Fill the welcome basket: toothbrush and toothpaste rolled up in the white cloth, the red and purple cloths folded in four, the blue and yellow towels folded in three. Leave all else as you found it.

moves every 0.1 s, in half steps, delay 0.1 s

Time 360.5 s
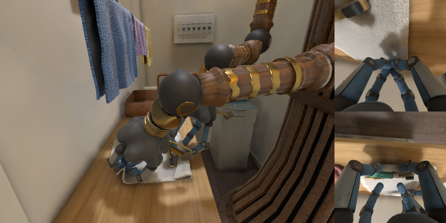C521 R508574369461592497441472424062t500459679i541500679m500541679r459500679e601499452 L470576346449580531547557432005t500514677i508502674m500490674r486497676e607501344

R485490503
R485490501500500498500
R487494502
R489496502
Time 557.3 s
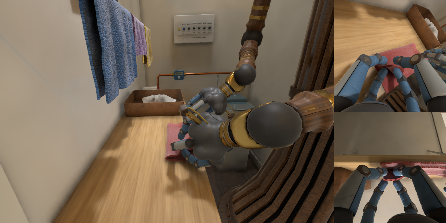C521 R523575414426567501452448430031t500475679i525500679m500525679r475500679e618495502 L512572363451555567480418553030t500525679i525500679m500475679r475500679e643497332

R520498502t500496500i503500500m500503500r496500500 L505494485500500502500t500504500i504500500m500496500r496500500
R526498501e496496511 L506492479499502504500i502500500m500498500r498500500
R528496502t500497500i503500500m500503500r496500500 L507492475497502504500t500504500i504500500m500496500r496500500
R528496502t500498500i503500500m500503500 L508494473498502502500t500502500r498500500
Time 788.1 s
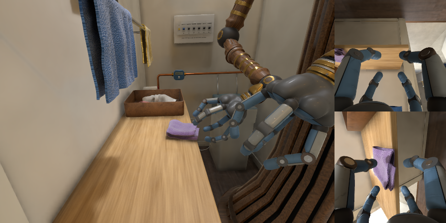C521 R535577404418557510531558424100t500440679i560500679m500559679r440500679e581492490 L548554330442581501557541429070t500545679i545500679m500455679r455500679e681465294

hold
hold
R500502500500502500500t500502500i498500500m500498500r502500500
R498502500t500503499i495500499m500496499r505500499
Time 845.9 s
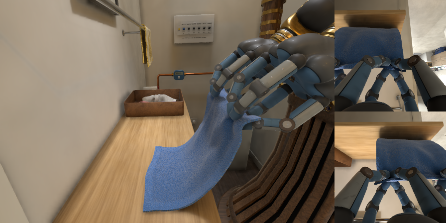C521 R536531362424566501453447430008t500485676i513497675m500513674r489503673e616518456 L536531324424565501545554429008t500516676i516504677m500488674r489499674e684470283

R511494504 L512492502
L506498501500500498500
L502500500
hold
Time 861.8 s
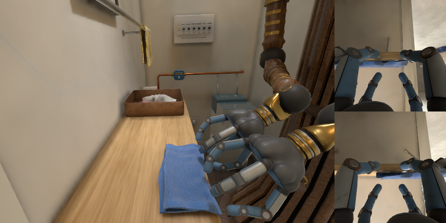C521 R532579364419559501458443430078t500451679i549500679m500549679r451500679e625518460 L531579326419558501541557429078t500549679i549500679m500451679r451500679e679491306

hold
hold
hold
R500504500t500497500i503500500m500503500r497500500 L500502502t500503500i503500500m500497500r497500500
R500508500500500502500 L500506502502500502500
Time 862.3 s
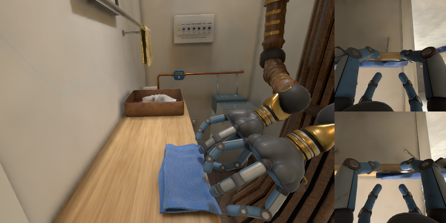C521 R531579364419559501458443430078t500451679i549500679m500549679r451500679e624518459 L531579326419558501541557429078t500549679i549500679m500451679r451500679e678491306

R498510500t500495500i505500500m500505500r494500500 L500510502t500505500i505500500m500494500r494500500
R498510500501500504500t500498500i502500500m500502500r498500500 L497510504500502502500t500502500i502500500m500498500r498500500
R496510501t500495500i506500500m500506500r494500500 L495510505t500506500i506500500m500494500r494500500
R496512501500500502500t500498500i502500500m500502500r498500500 L497510504500500502500t500502500i503500500m500498500r498500500
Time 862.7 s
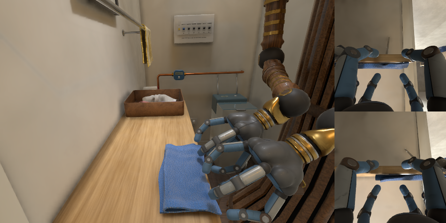C521 R531582364418557501459442430087t500446679i553500679m500553679r447500679e622518459 L530581326418557502539558429087t500553679i553500679m500447679r447500679e678493308

R496510501t500494500i507500500m500507500r493500500 L497510504t500507500i507500500m500493500r493500500
R496506499500500502500t500498500i502500500m500502500r498500500 L495506503500500502500t500502500i502500500m500498500r498500500
R496504501t500494500i507500500m500507500r493500500 L495502503t500506500i506500500m500493500r493500500
R493502503t500498500i502500500m500502500r498500500 L494502501t500502500i502500500m500497500r498500500
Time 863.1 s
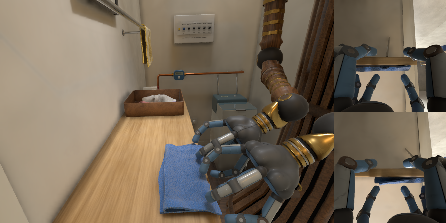C521 R529584364417556501460441430097t500441679i558500679m500558679r441500679e621518458 L529583327417556501538559429098t500559679i559500679m500442679r442500679e677494311

R491500502t500493500i507500500m500507500r493500500 L492500500t500506500i507500500m500493500r493500500
R489500502t500495500i505500500m500505500r495500500 L489500502r495500500
R483500503 L483502503
R475502501 L475502501
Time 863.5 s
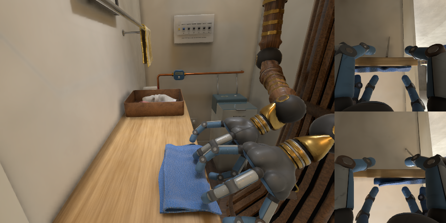C521 R526584364417556501460441430111t500435679i565500679m500565679r435500679e619518458 L526584327417556502538559429111t500565679i565500679m500435679r435500679e674496310

R473504501 L473504501
R477506502 L477506502
R487510502 L487510504
R496512501 L497512504
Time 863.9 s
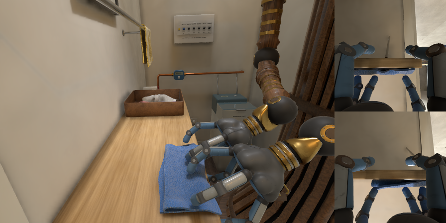C521 R522585364417556501459441430112t500434679i565500679m500566679r434500679e615518457 L521586327417556502538559429111t500565679i566500679m500434679r434500679e670498309

R502514502 L502512502
R502512502 L502510502
hold
hold
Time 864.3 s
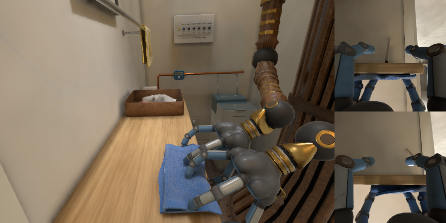C521 R521588364417556501460441430112t500434679i565500679m500566679r434500679e614518456 L521588327417556502538559429112t500565679i566500679m500434679r434500679e669499311

R508500502 L508500502
R512500500 L512500500m500500499
R520498502 L520500502
R526498503i501501500 L526498503
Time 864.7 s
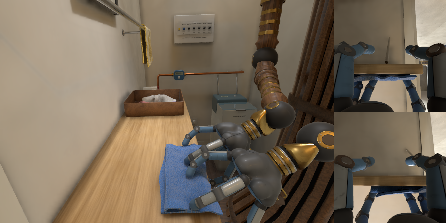C521 R523588364417556501460441430112t500434679i565500679m499566679r434500679e616518457 L523588327417556502538559429112t500565679i566500679m499434679r434500679e671498311

R530498502m501499500 L530498502m501501500
R531498500 L531498500r501500500
R531500500 L528500502
R526500501 L526500503m501501500
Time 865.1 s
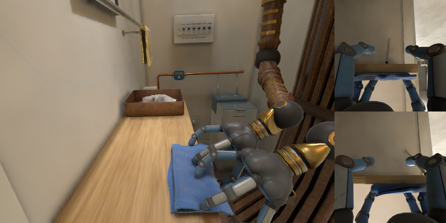C521 R529588364417556501460441430112t500434679i566500679m500566679r434500679e619518458 L529588327417556502538559429112t500565679i566500679m500434679r434500679e676496313

R520498502 L520498502
R512498502i500499500 L514498503
R506500501
Rm501498500 Lr502501500
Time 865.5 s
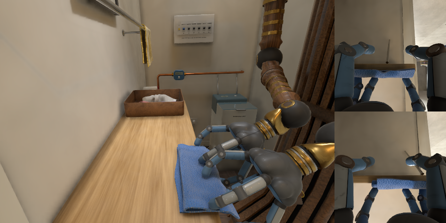C521 R533588364417556501460441430112t500434679i566500679m500566679r434500679e621518458 L532588327417556502538559429112t500565679i566500679m500434679r434500679e679494314

R498492502 L498494502i500499500m501501500
R496486501t500501500i499501500r501500500 L496486501t500499500i499500500
R493482503 L494482501i499500500r501500500
R493482503500500500500 L493480503
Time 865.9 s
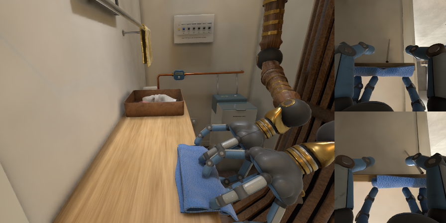C521 R532586364417556501460441430110t500435679i565500679m500564679r435500679e621518458 L531586327417556502538559429110t500565679i565500679m501435679r435500679e678494313

R495488503 L496488501
L498494502m499500500
hold
Rm499500500
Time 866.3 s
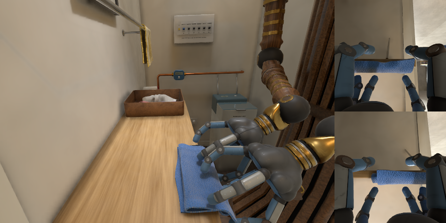C521 R531585364417556501460441430110t500435679i565500679m501564679r435500679e622518459 L531584327417556502538559429110t500565679i565500679m500435679r435500679e678494312

hold
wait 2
R500502502 L500502502
R496504501500500502500 L496504501500498502500
R492504500 L492504500499498504500
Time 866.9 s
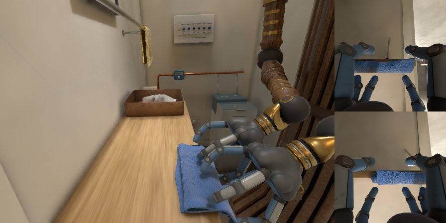C521 R531585364417555501460441430110t500435679i565500679m500564679r435500679e621518458 L530585327417556501539559429110t500565679i565500679m500435679r435500679e678494313

R489502502500500502500t500501500i499500500m500499500r501500500 L489504502
R487502502i499500500 L487504502t500499500i499500500m500501500r501500500
R484500501t500502500i498500500m500498500r502500500 L483500503t500498500i498500500m500502500r502500500
R484498501t500504499i495500499m500495499r505500499 L483498503t500496499i495500499m500505499r505500499
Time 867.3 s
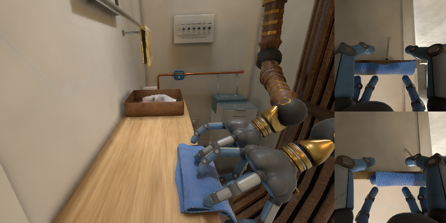C521 R528586364416555501461441430109t500436679i564500679m500564679r435500679e619518458 L528586327416555501538559429109t500564679i565500679m500435679r436500679e676496314

R485498501t500503500i498500500m500498500r502500500 L487498502t500498500i498500500m500502500r502500500
Rt500503500i497500500m500497500r503500500 L494498501t500498500i497500500m500502500r503500500
Rt500506499i491500499m500491499r509500499 L500498502t500494499i492500499m500508499r508500499
R504498503t500501500i499500500m500499500r501500500 L504496503t500496500i496500500m500504500r503500500
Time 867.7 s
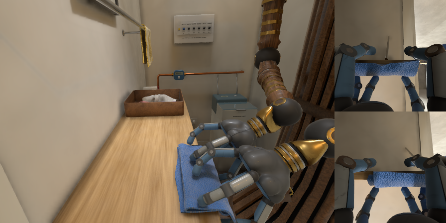C521 R525586364416555501460441430101t500440679i561500679m500560679r439500679e618518457 L525586327416555501538559429103t500561679i561500679m500439678r439500679e674497314

R504496503500500502500t500504499i494500499m500494499r506500499 L505496503500500502500t500496500i495500500m500506500r506500500
R504494501t500501501i499500501m500499501r501500501 L504496501t500491499i488500498m500511498r512500498
R506494501t500502500i497500500m500497500r503500500 L504494501t500487497i482500496m500518496r519500496
R506494501500500502500t500506499i491500498m500491498r509500498 L504494501t500487497i483500496m500517496r517500496
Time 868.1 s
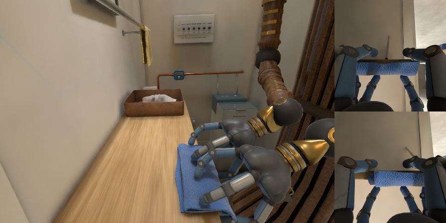C521 R526585364416554501461440430092t500444679i555500679m500555679r445500679e619518458 L526585327416554501538559429077t500549677i547500676m500453676r454500677e675497314

Rt500504500i496500500m500496500r504500500 L505494503502500502500t500490498i487500497m500513497r513500497
R504496503t500504501i497500501m500498501r503500501 L505494503i493500499m500506499r507500499
R504494503t500500501i500500501m500500501r500500501 L504494501t500497501i497499500m500502501r502500501
R506494501t500506498i491500498m500491498r509500498 L504494501t500500502i499499501m500498503r499500502
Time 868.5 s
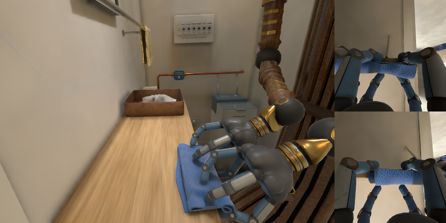C521 R527584364415553501461440430083t500448679i551500679m500551679r449500679e619518458 L526584327415553501537560429056t500540675i539501676m500464674r464500675e676496315

R506494501t500511496i484500495m500483495r517500495 L506494501t500499501i497499500m500500502r500500501
Rt500513497i482500495m500482495r518500495 L505494503
R504496503t500509498i487500496m500487496r513500496 L505494503t500497500i494498499m500503500r503500500
R504496503t500507499i491500498m500491498r509500498 L504496501t500494499i491499498m500508498r508500498
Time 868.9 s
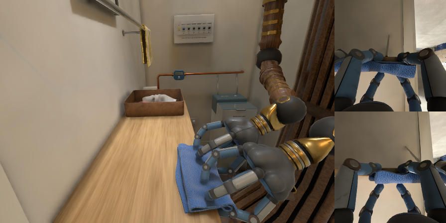C521 R528583364415553501461440430051t500461675i533500674m500532674r467500674e620518458 L527583327415553501537560429055t500538677i536500676m500464676r464500676e677495315

R504496503t500506499i493500499m500493499r507500499 L504496501t500493498i490500497m500509497r510500497
R504496503t500505499 L504496501t500492497i489500496m500510496r510500496
R506496501t500505499i495500499m500495499r505500499 L504496501t500493498i492500497m500508497r508500497
R506496501500500502500t500504499i495500499m500495499r505500499 L504496501i494500498
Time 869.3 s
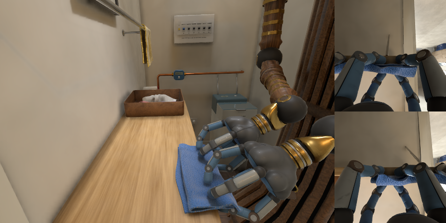C521 R528582364415553501461440430039t500467674i527500673m500526673r473500673e621518458 L528583327415553501537560429037t500530674i526500673m500473673r474500673e678495314

Rt500504500 L505496503t500497500m500504499r504500499
R504498503i497500500m500497500r504500500 L505498503t500497500i496500500m500504500r504500500
R504498503t500503500i497500500m500497500 L504498501t500497500r504500500
R504498501t500503500i496500500m500496500r504500500 L504498501t500497500i496500500m500504500r504500500
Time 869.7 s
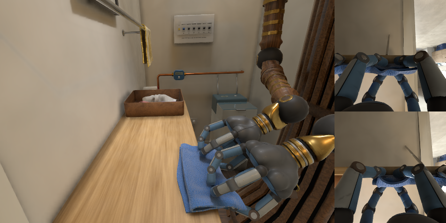C521 R529582364415553501462440430031t500472674i522500672m500522672r477500673e621518458 L528582327415553501537560429028t500525674i521500672m500478673r479500672e678495314

R504500501500500498500t500504500i496500499m500496499r504500499 Lt500497500i496500499m500505499r504500499
R504500503i496500499m500495499r505500498 L504500503t500497500i495500499r505500499
R504498503t500504500i495500499m500495499r506500498 L504500501t500496499m500505498
Ri495500499m500495498 L504500501498500498500t500496499i495500498m501505498r505500498
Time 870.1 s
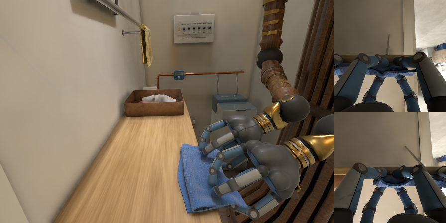C521 R529582364416554501461440430025t500475674i520500673m500520673r480500673e621518459 L529582327415553501537560429023t500522674i519500673m499480673r481500673e679494315

R504500503500500498500t500504499i494500498m500494498r506500498 L504498503t500496499i494500498m501506498r505500498
R504500503t500504499i494500498m501494498r506500498 Lr505500498
Ri493500498m501494498r507500498 L502500500t500497499i494500498m501506498r505501498
Ri493500497m501493497 L502500500500500498500t500500501i499500500m501502500r501501501
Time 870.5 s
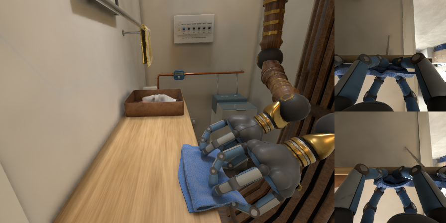C521 R530582364416554501461441430020t500478675i519500674m499518674r481501673e622518459 L530582327416554501538559429020t500520674i518500674m499481674r483499673e679494314

R504500503500500498500t500504499i492500497r507499498 Lt500503502i503500502m501498502r497501503
Rm501492497r508499497 L502500500500500498500t500501501i500500501m501500500r499501501
R502500500498500498500t500505498i492500496 Lt500498500i497500499m501503499r502501500e497498485
Ri491500496m501491496r509499496 Lt500499500i499500499m500501500r500501500
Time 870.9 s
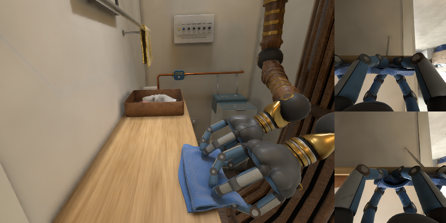C521 R530582364417555501460441430019t500479675i519500675m499517674r482501674e622518459 L530582327417555501538559429023t500522676i520500676m500480675r481499675e679493312

Rt500505498 L502500502498500498500i499500500r500501501
Lt500499500
Rt500506498 L500498502500500500500
Ri490501495r510499495 Lr501501500
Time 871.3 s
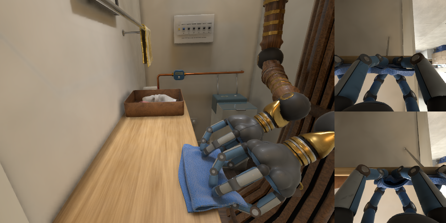C521 R531582364417555501460441430017t500480676i518499675m499517675r482501675e622519459 L530582327417556501539559429022t500522677i520500676m500480676r481499676e678493311

Rm501491495 Li498499499m501502500
Rt500506497 Lr501501500
Ri490501495m501490495
R500498502 Lt500498499i497500499
R499490504500500498500 L500490502500500498500
R497480505501500496500 L499478504501500496500
R495470505501500496500r510499495e518498502 L497470505499500496500r502501499
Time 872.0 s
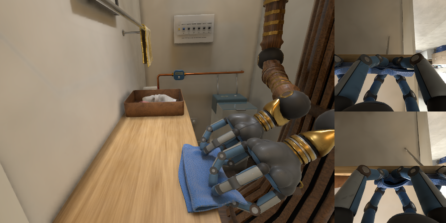C521 R530579364418557501459442430017t500480676i518499675m499516675r482501675e623519459 L530579327418557501540558429022t500521676i520500676m500480676r481499676e678492308

R493462507499500494500i489501495e520498502 L494462507499500496500m500502499
R492458509499500494500 L492458509499500494500t500499500
R494456511501500496500 L492456511499500494500
R488454520501500496500t500506497 L488454518499500496500
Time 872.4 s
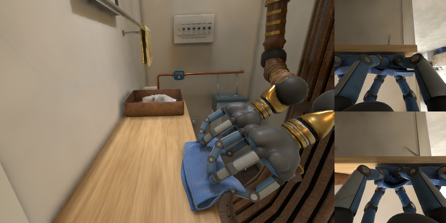C521 R529571365420560501457444430017t500480676i517499675m499516675r482502675e627518460 L528571328420560501542556429021t500521677i519500676m499480676r482499676e676490300

R483454531499500494500 L486452530501500496500
R480450547499500494500r511498495 L480450547501500494500m501503499
R477448563501500494500 L475448562499500494500
R475448574501500496500m501490495 L473448574499500494500t500498499i497500499r503501499
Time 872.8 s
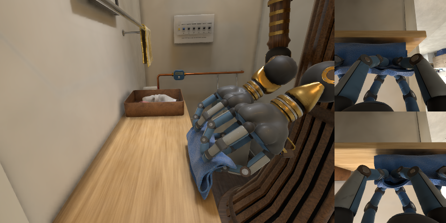C521 R524559377424565500454446429017t500480676i518499676m499516675r483501675e635517462 L523559340423564501545554429021t500521677i519501676m500481676r482499676e671492298

R471450582501502496500 L472450580499500494500r502501499
R473458582501502496500 L473456582499500494500e450540527
R473464582501500496500 L475464583e449540532
R476470581t500507497 L477470581500500498500
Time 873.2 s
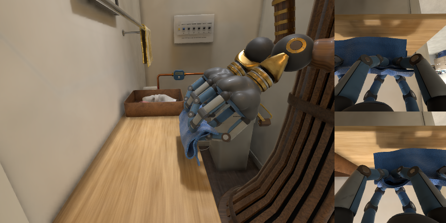C521 R517550395426568500452448429016t500480676i518498676m499516675r483501675e645515464 L518550358426567501547552429020t500520677i519501676m500481676r482499675e661501305

R479474582500502500500 L477476581500500498500r501501500
R481478586500502498500r511499495 L479476585500500498500
R481480592i488502494m501490495 L482478590501500496500
R481480594 L481480592
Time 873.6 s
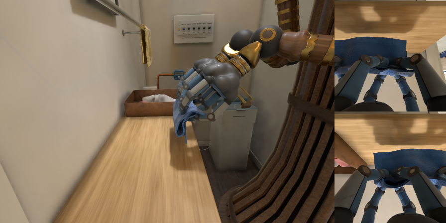C521 R514546412427569500451449429016t500480676i518499676m499516675r483501675e652513466 L514546375427569501548552429020t500520677i519501676m500481676r482499676e650509316

R481482594500502498500t500507496 L481482596
R481484594m501489494r512499494 L483484596498500498500
R481488594 L483488594
R481492592 L481490592
